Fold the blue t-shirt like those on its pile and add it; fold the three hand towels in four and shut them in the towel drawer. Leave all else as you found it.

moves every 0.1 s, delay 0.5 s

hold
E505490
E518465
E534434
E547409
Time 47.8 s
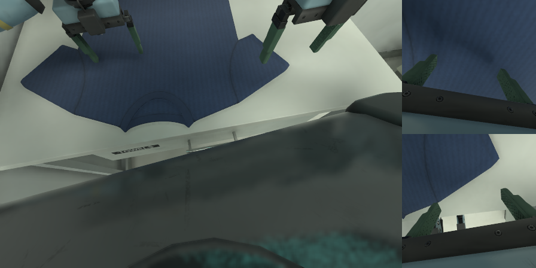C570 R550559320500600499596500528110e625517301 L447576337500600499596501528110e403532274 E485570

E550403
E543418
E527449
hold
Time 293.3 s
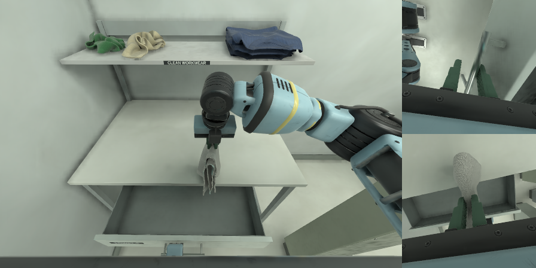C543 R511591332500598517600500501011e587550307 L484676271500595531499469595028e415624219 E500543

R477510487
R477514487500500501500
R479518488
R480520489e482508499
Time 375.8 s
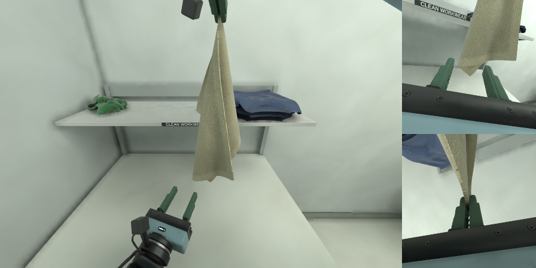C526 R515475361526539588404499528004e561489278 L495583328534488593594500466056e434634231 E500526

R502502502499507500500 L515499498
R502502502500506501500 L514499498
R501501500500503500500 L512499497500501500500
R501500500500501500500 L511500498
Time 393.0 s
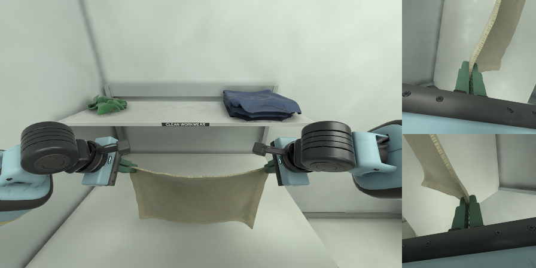C526 R555573341496576564500436577004e630540278 L453573340526574562500564423003e381574276 E500526

hold
hold
hold
hold
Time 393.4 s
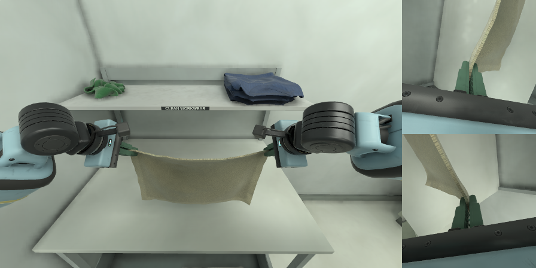C533 R555570342496576564500436577004e630537279 L452570341526574562500564423003e381571276 E500534

hold
hold
hold
hold
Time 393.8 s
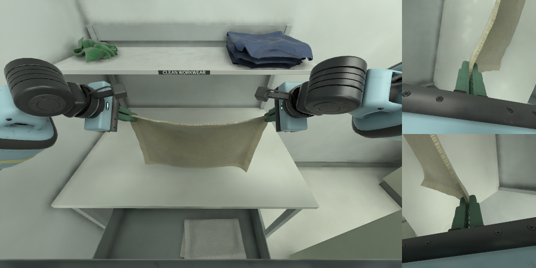C542 R555567344496576564500436577004e629534281 L452567343525574562500564423003e381568278 E500543

hold
hold
hold
hold
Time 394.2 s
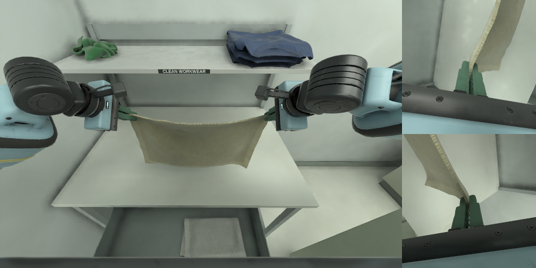C543 R555567344496576564500436577004e629534281 L452567343525574562500564423003e381568278 E500543

hold
hold
hold
hold
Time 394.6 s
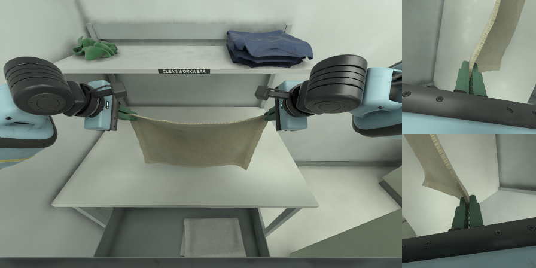C543 R555567344496576564500436577004e629534281 L452567343525574562500564423003e381568278 E500543

R500502499 L499502498
R500504497 L499504497
R500506495 L500506496
R501507495 L500507495
R501509495 L499509495
R500510495 L499510495
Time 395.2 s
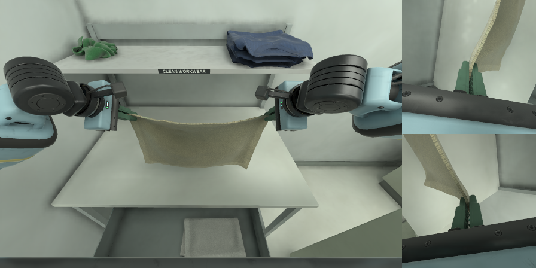C543 R555567344496576564500436577004e630534281 L452567343525574562500564423003e381568277 E500543

R500511496 L499512496
R500512497 L499513497
R500514498 L500514498
R501515500 L500515500
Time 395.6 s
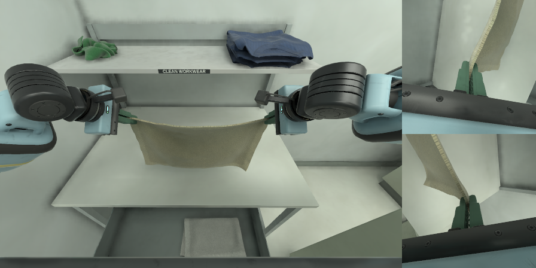C543 R555569343496576564500436576004e630535280 L452569341525574562500564423003e380569276 E500543

R501517503500499499500 L500517503
R500518507 L500517507
R500517510500500500500 L500517510
R500516511 L500516511
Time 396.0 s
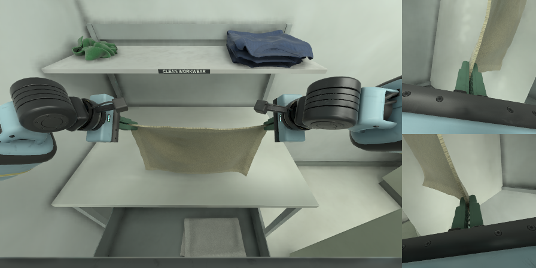C543 R555575341496576564500436576004e631538280 L452575339525574562500564423003e378571272 E500543

R500516513 L500516513
R500514515 L500515515501499500500
R501514516 L500514516
R501514518 L500513518500500500500
